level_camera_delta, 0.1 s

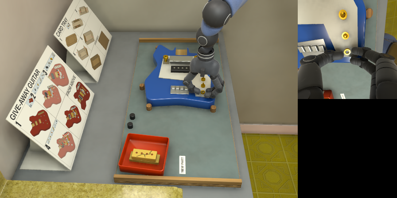R 177 851 966, 1 100 -1, 95 -1 -31, 17, tips 0 -21 159, 15 19 160, -15 18 160. Base. Camera 911, -3 67 74, 100 5 0

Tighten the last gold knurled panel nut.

R503499500500453500499t500500500i500499499m500500500 B500500500
